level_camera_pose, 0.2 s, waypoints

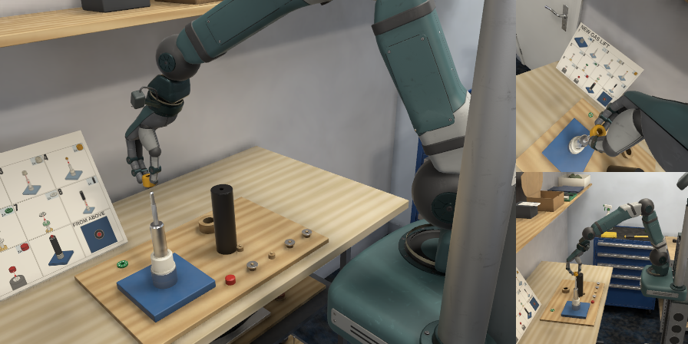R -227 389 830, 4 96 -26, -73 21 65, 20, tips 15 30 124, 21 64 125, 4 65 125. Base. Camera 665, -2 43 90, 100 5 0
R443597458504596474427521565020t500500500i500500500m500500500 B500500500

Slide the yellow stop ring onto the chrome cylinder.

R443598457503597476424518563005t501509498i500494498m500497499
